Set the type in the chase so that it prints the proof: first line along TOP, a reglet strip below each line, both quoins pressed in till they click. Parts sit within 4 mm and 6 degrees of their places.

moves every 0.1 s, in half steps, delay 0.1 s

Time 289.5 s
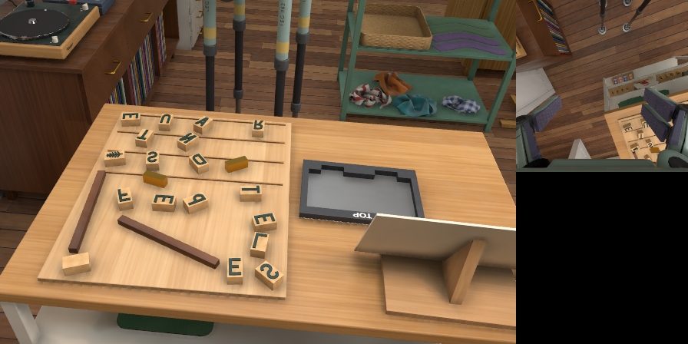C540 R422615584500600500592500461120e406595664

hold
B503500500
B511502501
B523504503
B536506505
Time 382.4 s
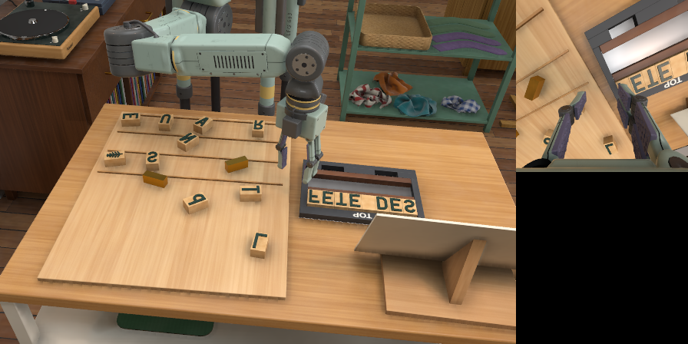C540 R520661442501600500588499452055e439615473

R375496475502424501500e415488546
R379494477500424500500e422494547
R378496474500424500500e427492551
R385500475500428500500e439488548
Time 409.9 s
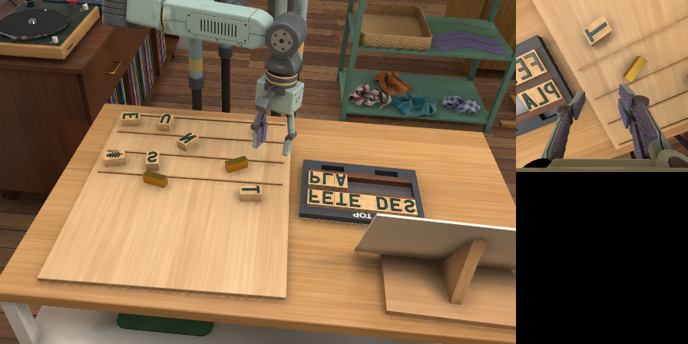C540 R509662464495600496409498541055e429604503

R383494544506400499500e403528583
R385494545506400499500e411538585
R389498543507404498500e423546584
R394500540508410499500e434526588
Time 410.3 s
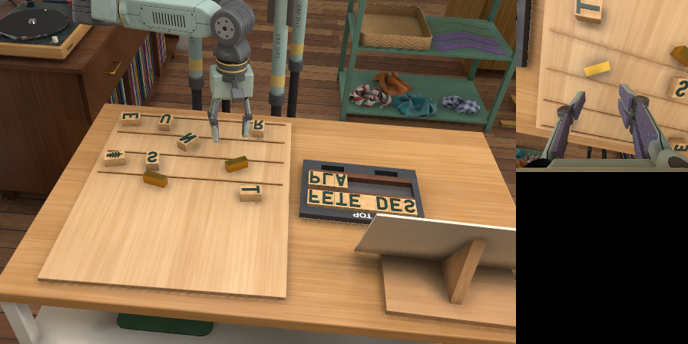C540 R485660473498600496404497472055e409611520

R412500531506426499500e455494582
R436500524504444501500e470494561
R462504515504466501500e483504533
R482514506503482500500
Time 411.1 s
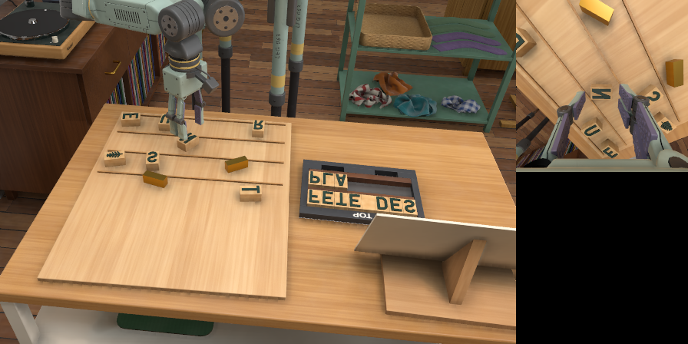C540 R464663480501600500439500421055e396616538

hold
hold
R502514501
R502528501
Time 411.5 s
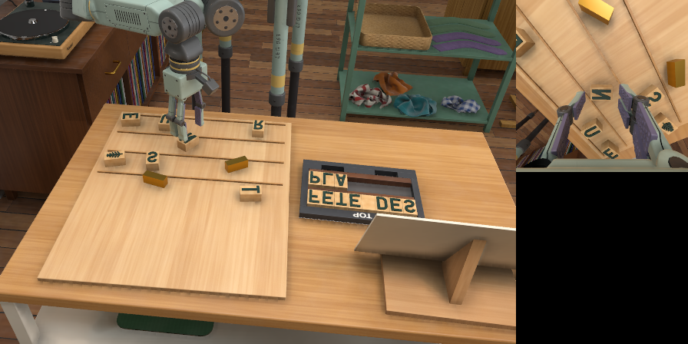C540 R464664480500600500439500421055e396616538

R502534501
R500530500
R500522500
R500514500499500502484
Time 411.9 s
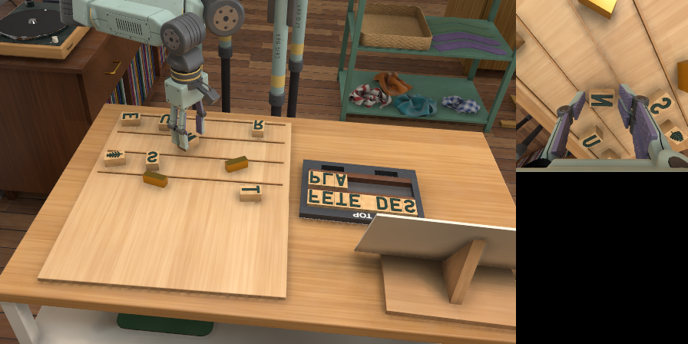C540 R465670481500600500439500421055e396619538

hold
hold
hold
hold
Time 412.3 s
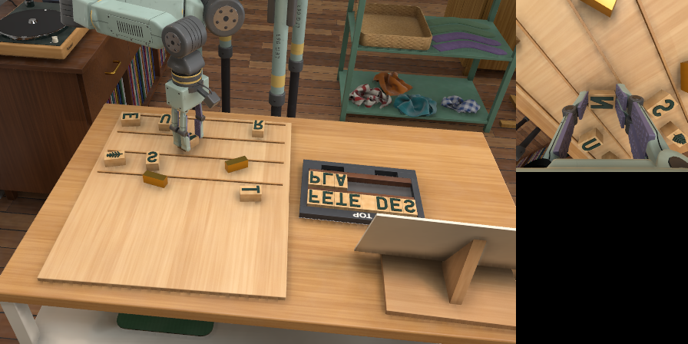C540 R465672481500600500439500421045e396620538

hold
R500498500500500500493
R500482500500500500504
R504462498
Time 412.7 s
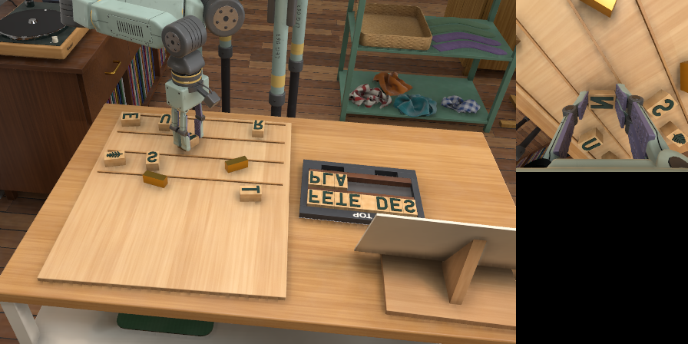C540 R465671481500600500439500421044e396619538

R516454493501498498500
R534456487503494500500
R564470476503490500500
R591484469503486500500
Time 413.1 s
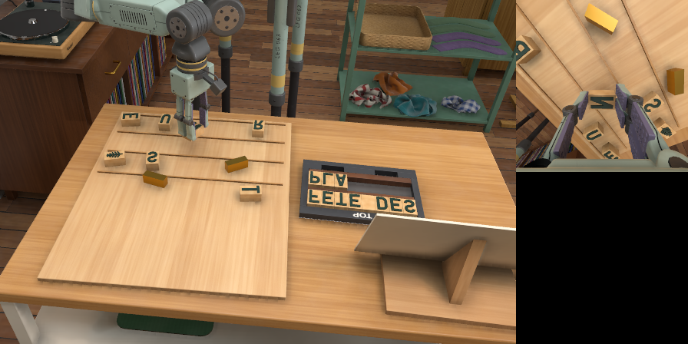C540 R470662479500600501441501419044e398615535

R610490461506482499500
R621490457504480498500
R626492454504478498500
R626496454503480497500
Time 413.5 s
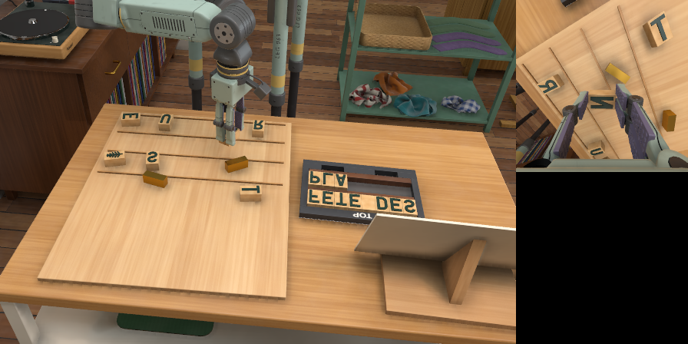C540 R493660471500600505452504412044e413611515

R626498454504480495500
R625500456503480497500
R622504456503480497500
R626506454503478497500
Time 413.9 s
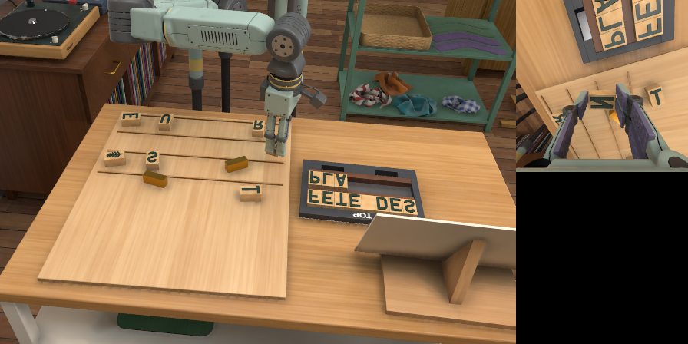C540 R519659462500600509465508407044e435610497

R625508453504478495500
R624510454504480495500
R614512460503482497500
R603512463501484496500
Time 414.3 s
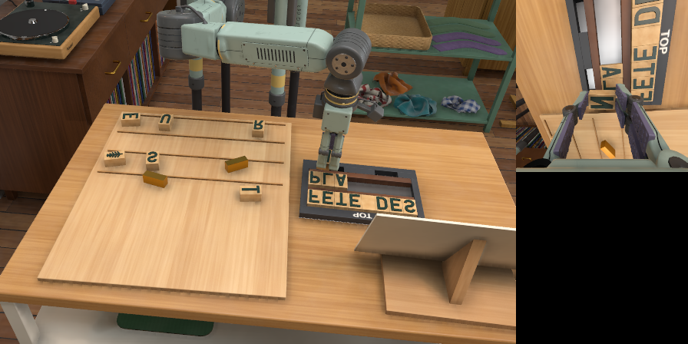C540 R545661452501599513480513403044e462612487

R578508471501488496500
R549508478500492497500
R523514488
R507520495498498499500
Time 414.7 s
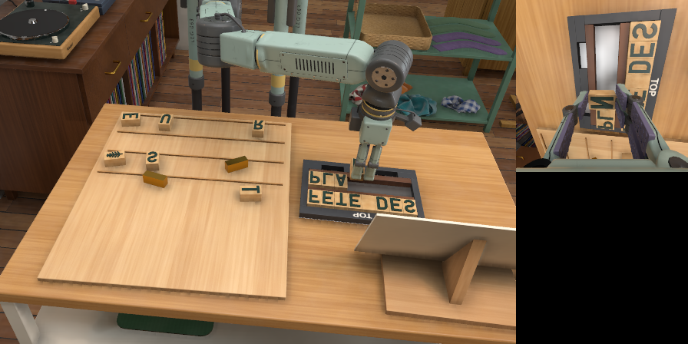C540 R560663447501599514488514402044e482615485

R498518499
R498512499
hold
hold
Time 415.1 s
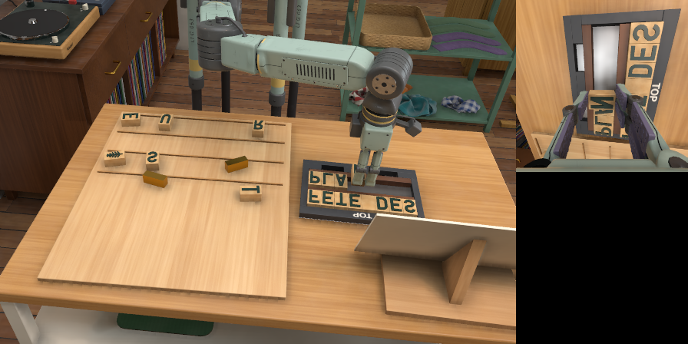C540 R560666447502599514489514402044e482617485

hold
R498514499
R498526499
R498524496
R497510495
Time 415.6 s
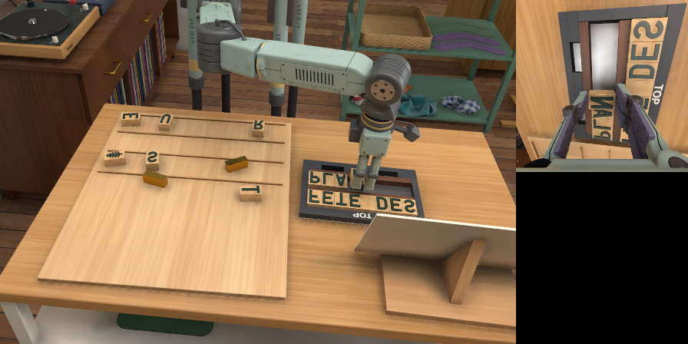C540 R560669447502599514489514402044e482618485

R497504497492500501500
R496508502485500503500
R496514505481500505500
R495516506482500503500
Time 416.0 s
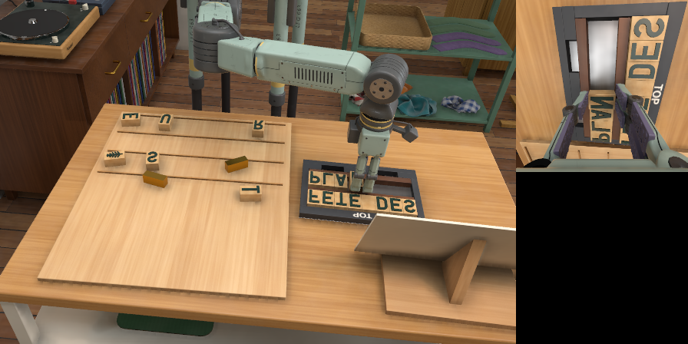C540 R560671447500600507489507401044e480618485

R493514505489500501500
R493510502
hold
hold
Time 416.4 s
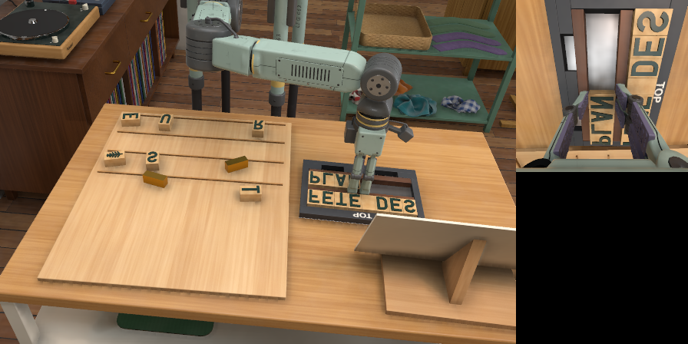C540 R559673448500600500489500401044e476617485

R500500500500500500500
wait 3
R500500500500500500510
R500500500500500500506
hold
hold
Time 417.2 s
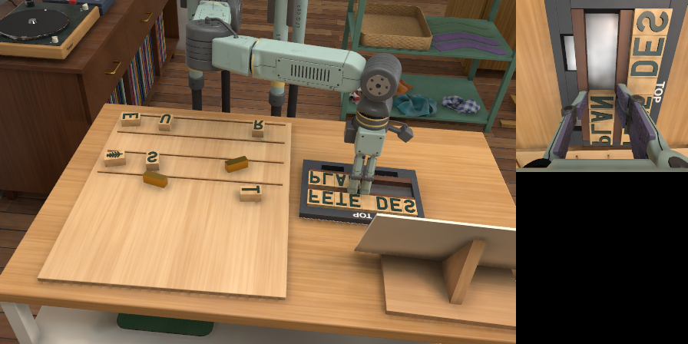C540 R558673448500600500489500401050e476617485

R500496500
R500486500
R494472501500496500504
R481458497500486500500
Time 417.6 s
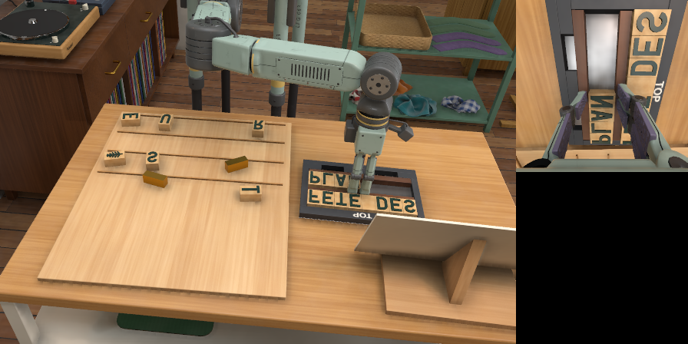C540 R558672448500600500489500401051e476616485

R463456495500468500500
R438472493500448500500
R417486491500430500500
R402494486502416501500
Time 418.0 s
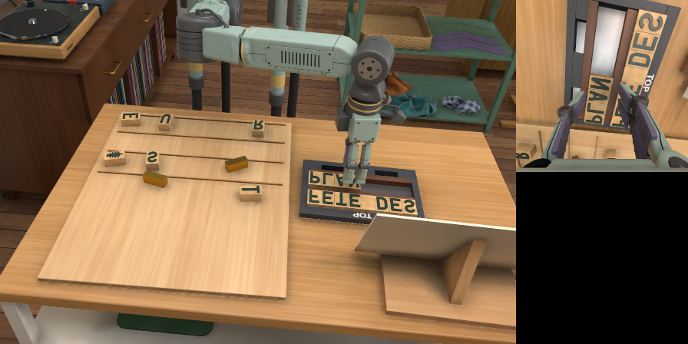C540 R551664447500600500511500401054e470613486

R397494487502410501500
R397496487502410501500
R397496487500410500500
R394492487501408498500
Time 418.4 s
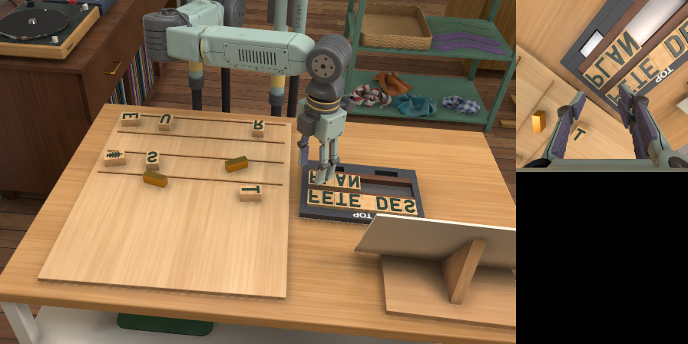C540 R530663444500600500567500425054e453615489

R397490487503408500500
R405492489502416501500e440500528
R421494489499430502500e449484530
R441494493500448500500e465484523
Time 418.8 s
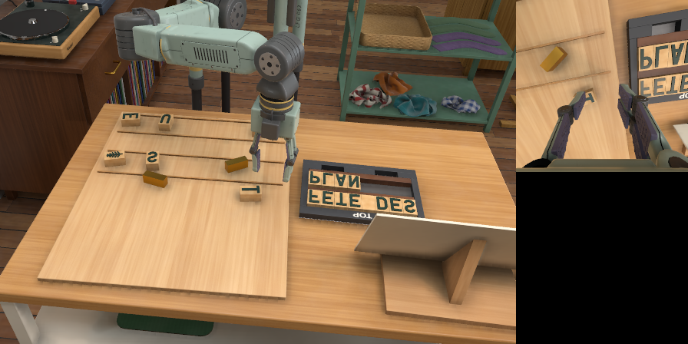C540 R509661441500600500598500481054e437617494

R464500496502466501500
R484512497
R496518499
R499516502
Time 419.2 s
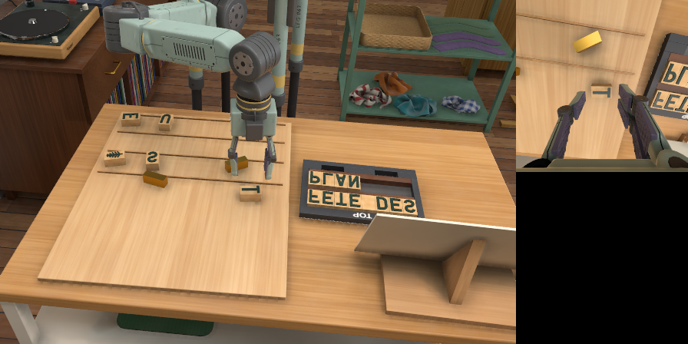C540 R500661440500600500600500507055e432615498

R500512500500500500500
hold
hold
hold
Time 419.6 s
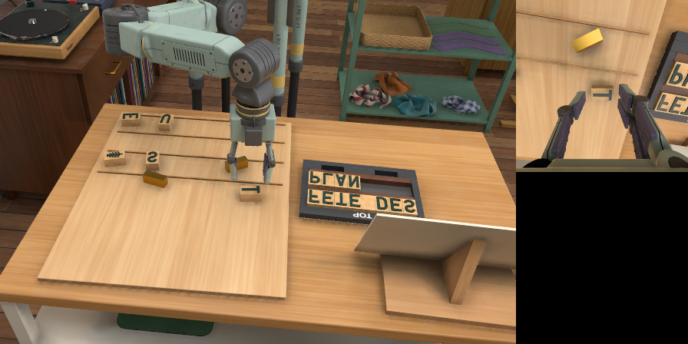C540 R500664440500600500600500507055e432617498

R500512500
R501526498
R501534498
R500530500
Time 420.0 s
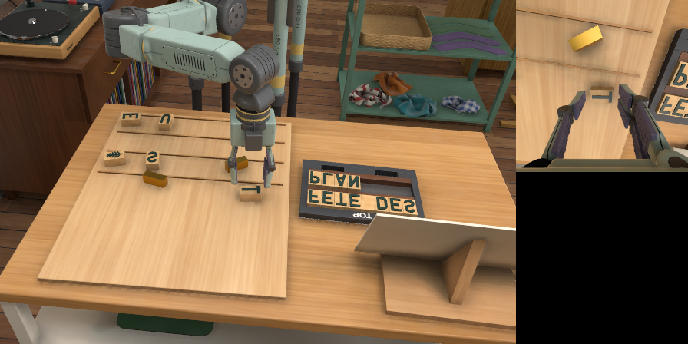C540 R500667440500600500600500507055e432618497

R499522502
R500514500500500500485
hold
hold
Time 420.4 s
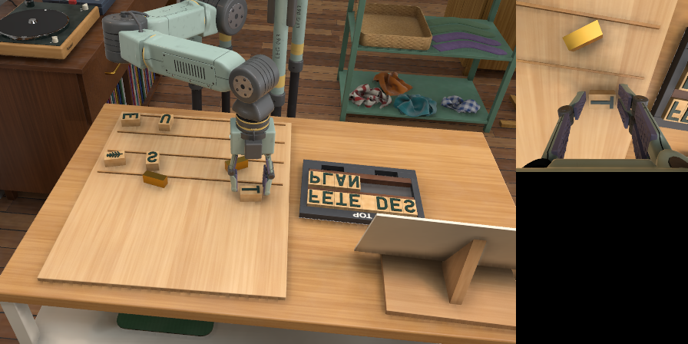C540 R500671440500600500600500507054e431620497

R500500500
hold
hold
R500496500500500500493
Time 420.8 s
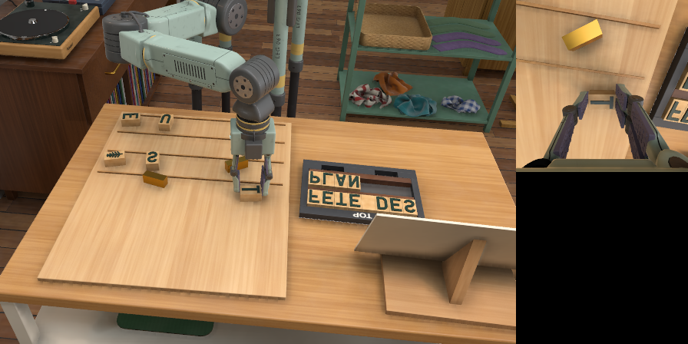C540 R500672440500600500600500507045e431620497

R500480500500500500504
R503462500500502500500
R516454503500512500500
R534458502502526501500
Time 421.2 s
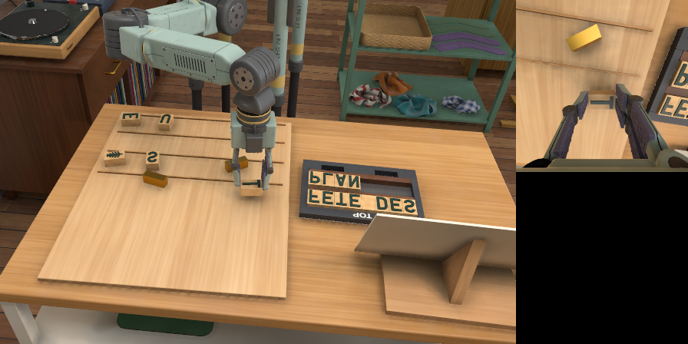C540 R501667440500600500600500506044e432618497

R563470506504546501500
R589484506504566501500
R607492508506580502500
R616494511506588502500
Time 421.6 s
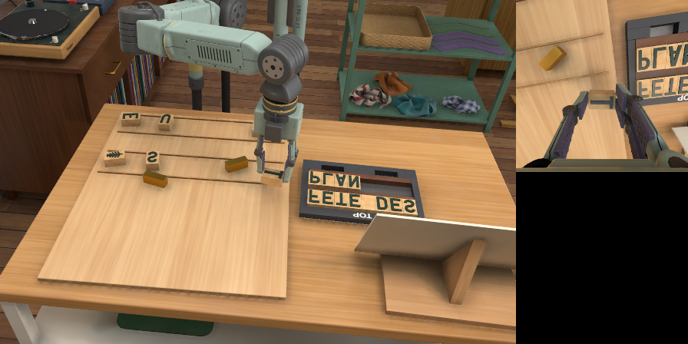C540 R515661441500600503595501469044e441613493

R622496513507592504500
R620500512506592505500
R622502510505592507500
R617504509505588507500
